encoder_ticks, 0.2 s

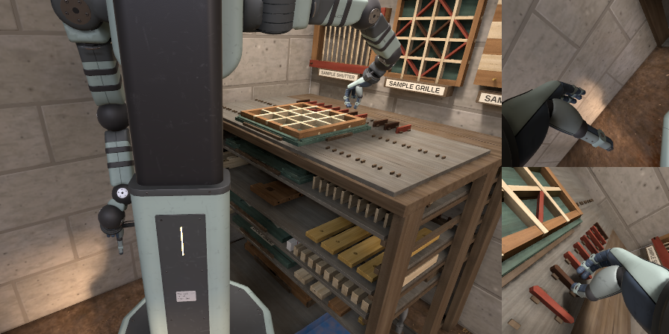R joints 106 66 1 46 -34 -49 -69, 445 -604 890, 0 1 -100, 86 51 0, 16, tips 12 25 105, 20 54 105, 6 53 106, -8 34 55. L joints 24 1 9 53 34 66 42, 155 257 490, 7 3 -100, -90 -42 -8, 81, tips 13 10 103, 18 -89 104, 3 -89 105, -11 -90 102. Torso joints 768. Base. Camera -739 -89 1150, 91 -9 -40, -9 -100 3
3260,2798,2056,2572,1666,1485,1268,16,12,25,105,20,54,105,6,53,106,-8,34,55,2323,2057,2148,2656,2437,2801,2531,81,13,10,103,18,-89,104,3,-89,105,-11,-90,102,768,0,0,2048

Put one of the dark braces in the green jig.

3200,2803,2114,2558,1671,1495,1259,16,12,25,105,20,54,105,6,53,106,-8,34,56,2324,2056,2148,2656,2437,2801,2531,81,13,10,103,18,-89,104,3,-89,105,-11,-90,102,768,0,0,2048
